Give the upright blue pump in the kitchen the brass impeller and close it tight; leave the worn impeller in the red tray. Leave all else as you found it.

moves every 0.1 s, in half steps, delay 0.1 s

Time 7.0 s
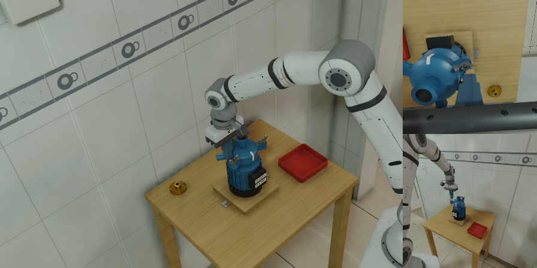C541 R490753504500600500424500435000e560650461

R509498472
R517500473
R532500476
R547498485
R550498511
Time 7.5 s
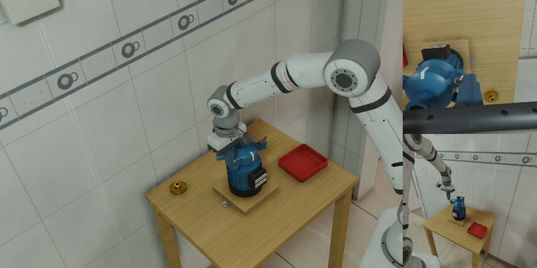C541 R493754498500600501424500435000e563647457

R540498537
R514500553
R487498554
R459500535
R446500513
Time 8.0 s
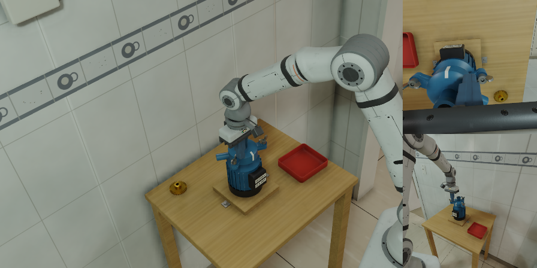C541 R500753506500600500424500435000e565647460

R449500482
R465498459
R490498446
R518498449
R545500466
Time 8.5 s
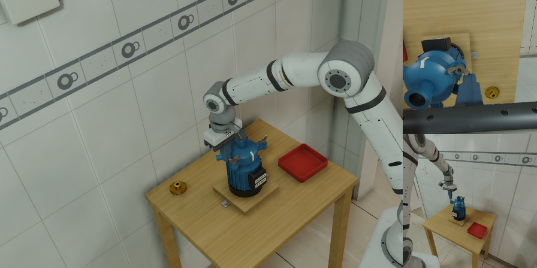C541 R490753503500600500424501435000e560649459

R557500490
R550500521
R535500544
R504498553
R476498550
